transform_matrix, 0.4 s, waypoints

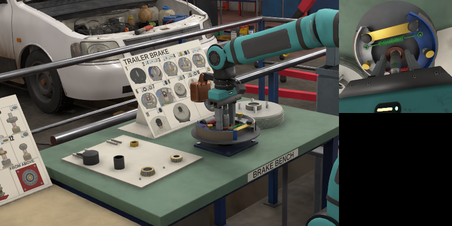R 459 -112 875, 0 0 -100, 25 97 0, 50. Camera -313 1446 1466, 51 -81 -30, -85 -52 -5
matrix: -0.969 0.247 -0.004 0.459 0.247 0.969 -0.001 -0.112 0.004 -0.002 -1.000 0.875; gripper: 0.050

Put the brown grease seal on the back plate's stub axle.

matrix: -0.969 0.247 -0.003 0.458 0.247 0.969 -0.001 -0.112 0.003 -0.002 -1.000 0.870; gripper: 0.045
